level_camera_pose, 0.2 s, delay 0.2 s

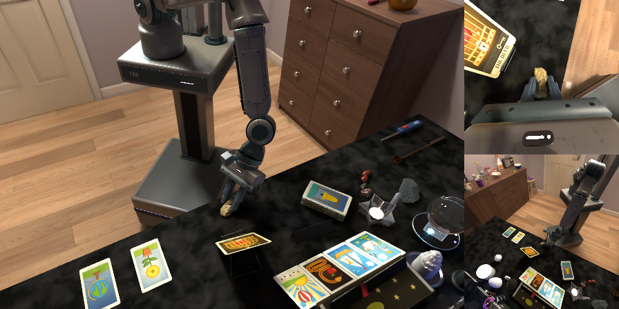R -3 668 499, -35 86 -37, -72 0 69, 24. Camera 692, 0 70 72, 100 0 0
R499667375465586463428500569024

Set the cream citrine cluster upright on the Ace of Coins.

R499666375465586463428500569000
